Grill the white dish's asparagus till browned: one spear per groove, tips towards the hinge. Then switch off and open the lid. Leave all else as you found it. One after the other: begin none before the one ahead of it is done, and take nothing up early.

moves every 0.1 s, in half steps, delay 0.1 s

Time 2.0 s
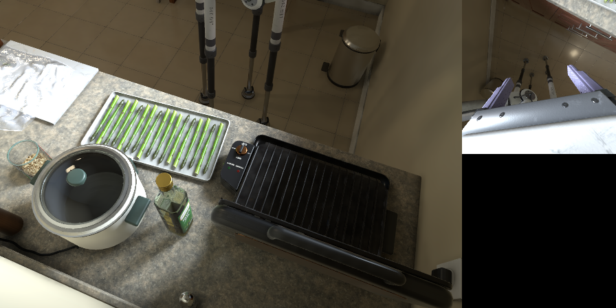C560 R510635460500600500402500478110e586620479

hold
B504500500
B513500500
B526501500
B540501500
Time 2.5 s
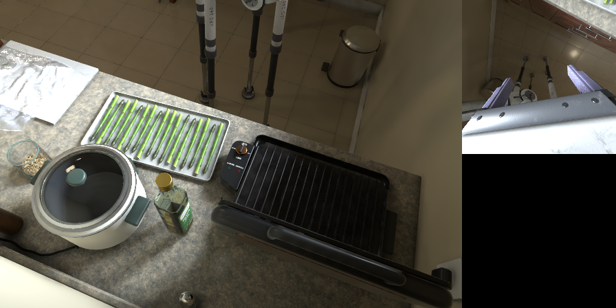C560 R511635457500600500402500478110e587620474

B552501500
B561501500
B567502499
B569502499
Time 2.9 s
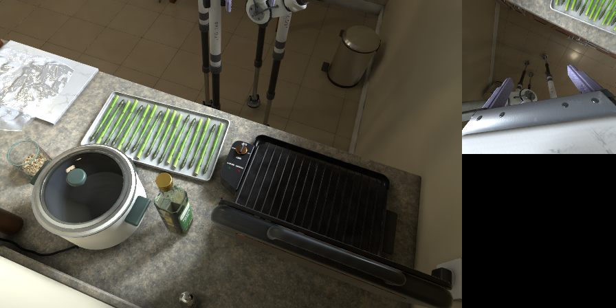C560 R516635434500600500402500478110e593620452

B569501500
B565501500
B559501500
B549501499
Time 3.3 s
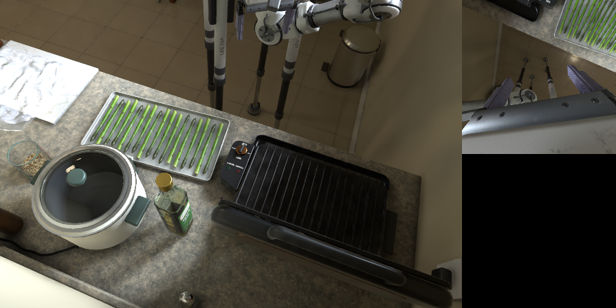C560 R522635408500600500402500478110e599620426

B538501500
B525501500
B512501500
hold
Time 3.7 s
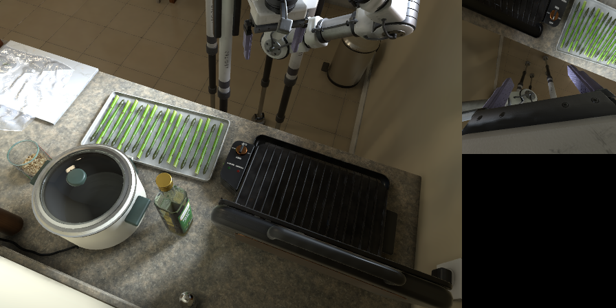C560 R526635396500600500402500478110e602620415

hold
hold
hold
hold
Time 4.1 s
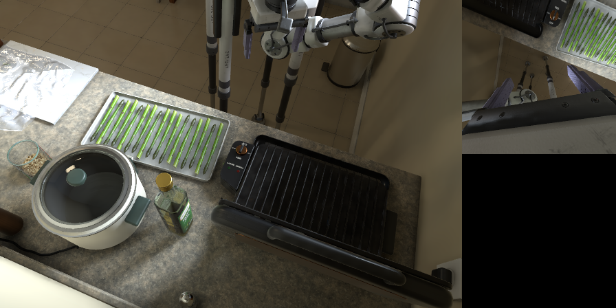C560 R525635397500600500402500478110e602620415

hold
R482516489500488500487
R467532478500470500474e485490494
R454544472500442500500e478494481
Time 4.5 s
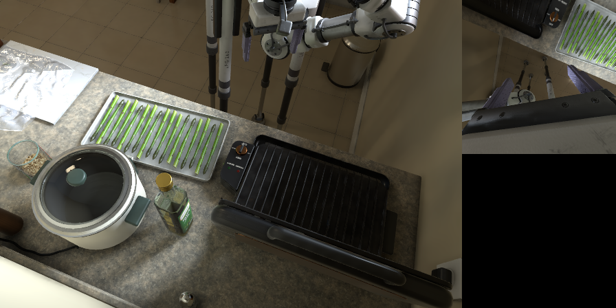C560 R522638395500600500405500470110e600619415

R452544472500420500460e475500470
R453544470500406500500e473504465
R455542470499402502461e474504467
R454544472498400501500e474506467
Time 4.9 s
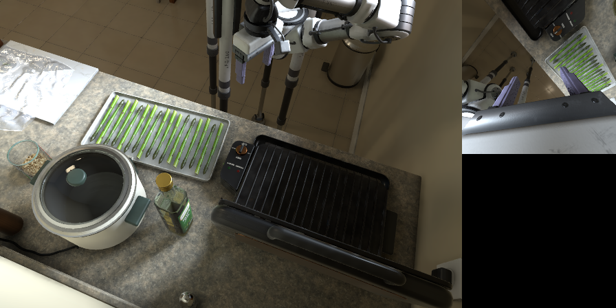C560 R513647389501600501439501421068e595619408

R456544473498400501477e473506469
R458546473500400500500e473506469
R458548471499402502486e473508469
R460550474499402502500e472522459
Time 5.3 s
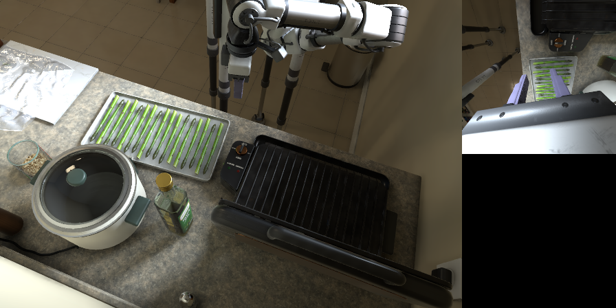C560 R504656384501600500503500400031e589620402

R462552474499400502487e472540446
R463552477500400500500e470554437
R465554477500400500497e470556439
R466558480500402500500e473554449
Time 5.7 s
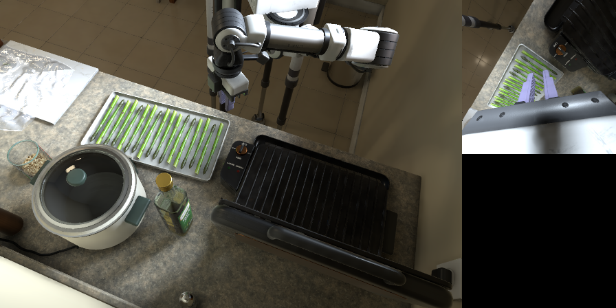C560 R496667379500600500565500424015e583629391

R470560481499406502500e480536467
R475564485499426502500e486540471
R483560487500448500500e490536476
R490540493500474500500e494526484
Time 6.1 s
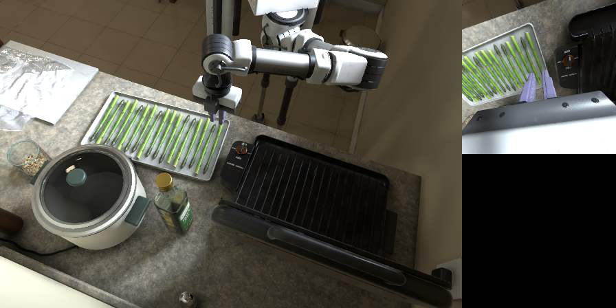C560 R491679376500600501594500467015e580638384

hold
hold
R500500500
hold
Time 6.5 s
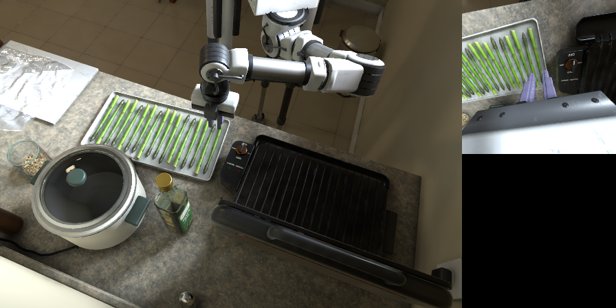C560 R491681376500600500596500471015e580639383

R498514499
R497538497
R495570494
R496598493500502500500
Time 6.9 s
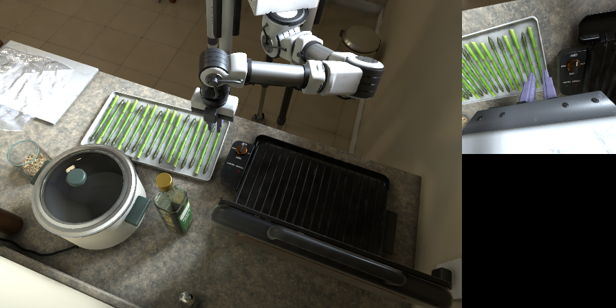C560 R490688375500600500596500471015e580641382

R493602494
R495586496
R497556497
hold
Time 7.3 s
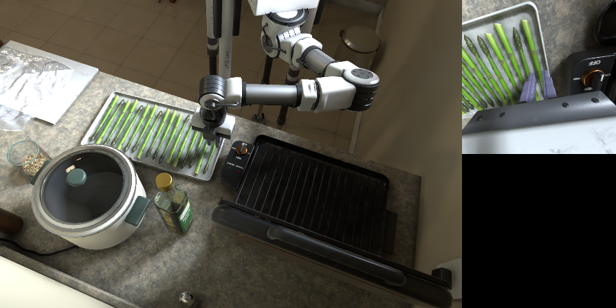C560 R489705375500600500595500470015e580648379

R500506500
hold
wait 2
R500504500
R499508502
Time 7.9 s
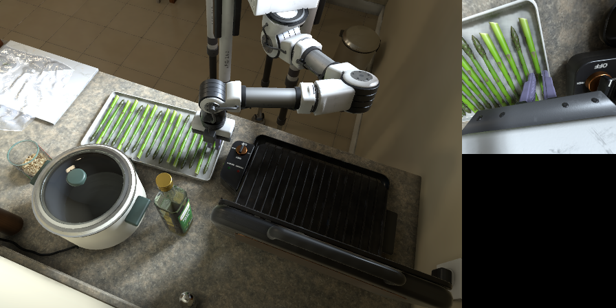C560 R489706375500600500595500470015e580649379

R499512504
R499512504
R499514502
R499514502
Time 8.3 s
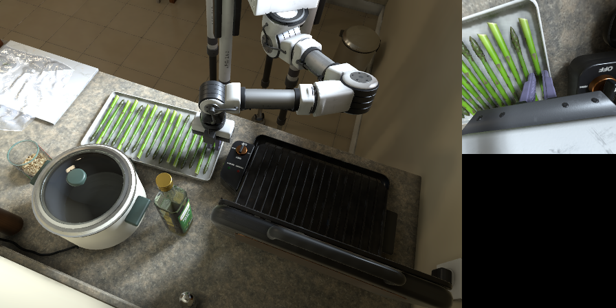C560 R489709375500600500595500470015e580650379

R500512500
R500512500
R500512500e497510497
R500512500e497510497
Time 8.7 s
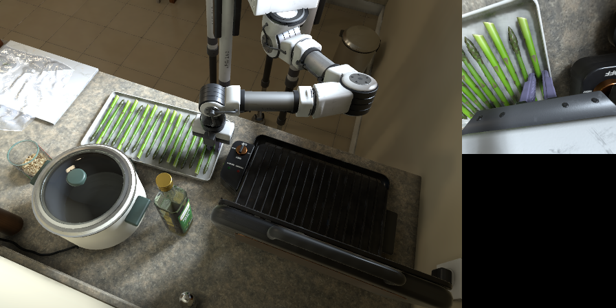C560 R489711375500600500595500470015e580651379

R500500500
hold
hold
hold
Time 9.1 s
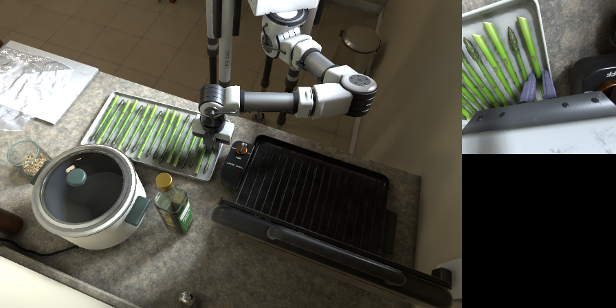C560 R489711375500600500595500470015e580651379

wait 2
R500496500498500499500
R500494500499500498497
hold
R498498499
hold
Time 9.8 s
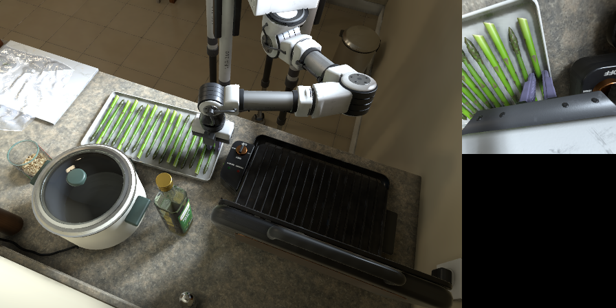C560 R489710375501600500595499470013e579651379

R500500500500500500497
hold
hold
hold
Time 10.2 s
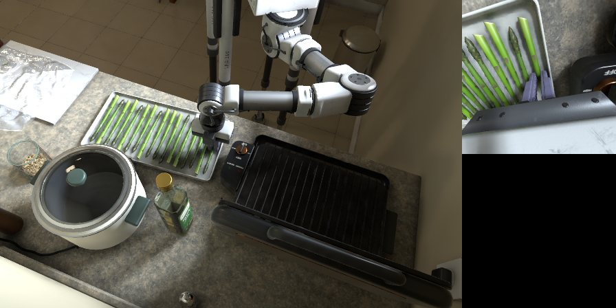C560 R489710375501600500595499470010e579650379

R502470499
R509438496
R527406485
R550400471499500502500
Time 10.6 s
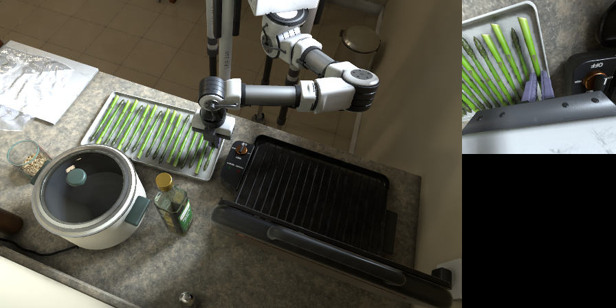C560 R491700374501600500595499470010e581646381

R580420453499502502500
R603452440
R616480432498502499500
R619494428498502499500
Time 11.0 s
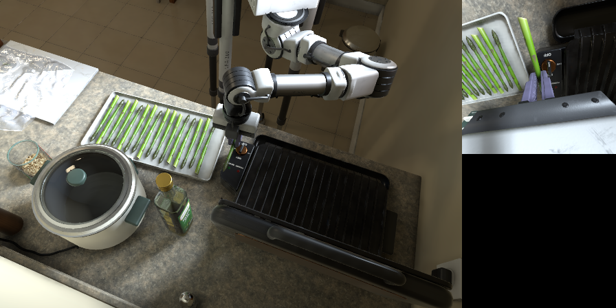C560 R509688363499600499595500469010e595645390

R618500430498504499500
R618502430
R618502430498502499500e549506546
R621502429498502499500e542494548
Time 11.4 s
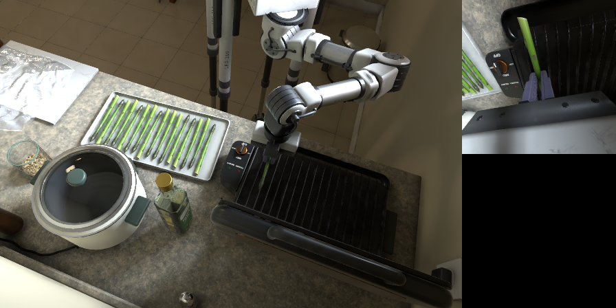C560 R533689349499600498594500467010e607649399

R620500431496502499500
R618500430496502499500
R618500430498502499500
R618500430498504499500
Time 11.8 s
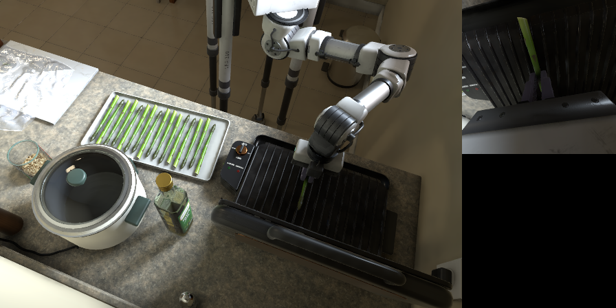C560 R556689334499600497594500466010e613650405

R618500430
R616500430496502499500
R616500430
R611500432498502499500
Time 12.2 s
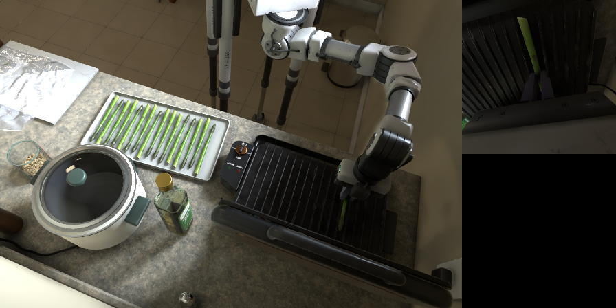C560 R580689320499600496593500464010e614652405

R594500442498502499500
R571500456
R538500476
R514500489
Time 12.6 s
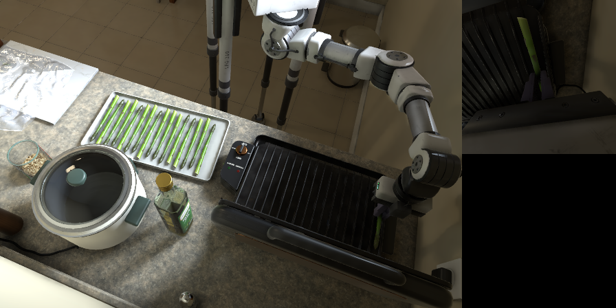C560 R595689311498600495593500463010e611653401

hold
hold
hold
hold
hold
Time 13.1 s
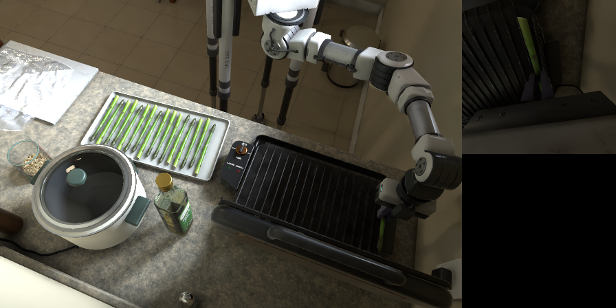C560 R595689311499600495593499463010e610653401

R498504501
R496508501
R495512503500498500500
R496512501
R498512501
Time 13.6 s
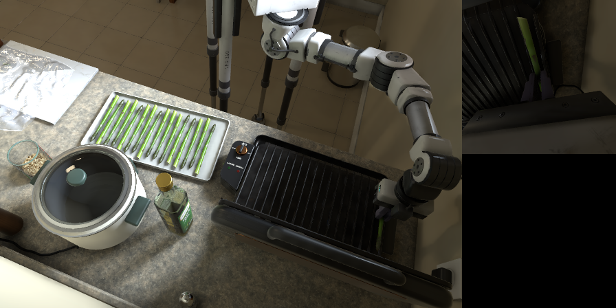C560 R594691311499600495593499464010e611654401

R498512499
R500512500
R500512500
R500512500
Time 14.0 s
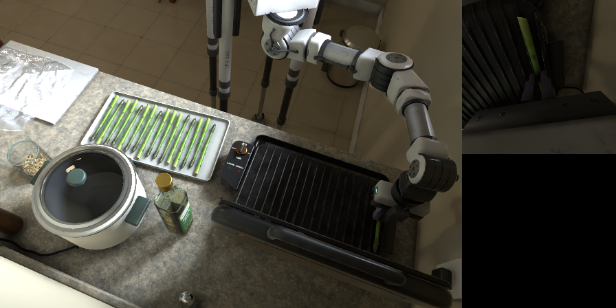C560 R594693311499600495593499464010e612655401

R500512500
R500512500
R502512501
R500512500
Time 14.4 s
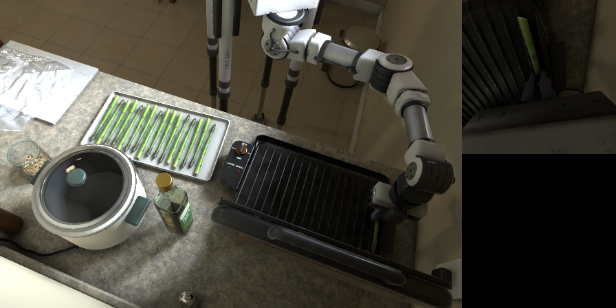C560 R594695311499600495593499464010e612656401

R500500500
hold
hold
hold
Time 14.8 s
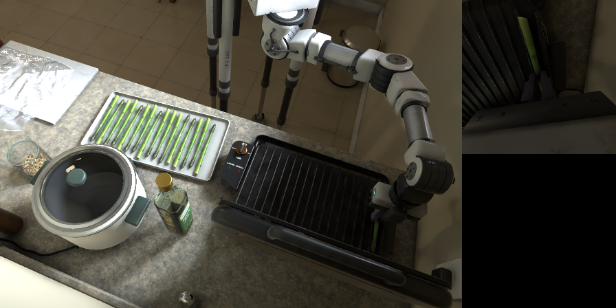C560 R594695311499600495593499464010e612656401

hold
hold
R500500500500500500504
R500498500501500502500
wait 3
